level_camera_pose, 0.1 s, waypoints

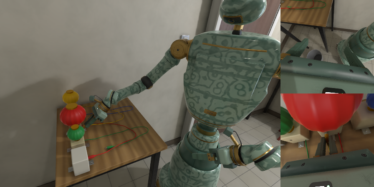R -265 538 657, -66 68 -31, -43 -1 90, 11. L 297 489 442, -51 64 57, 84 25 48, 110. Base. Camera 584, 2 45 89, 100 -6 0
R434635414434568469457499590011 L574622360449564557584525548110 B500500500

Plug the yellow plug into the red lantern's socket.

R433634414434568469456500590000 L574622361
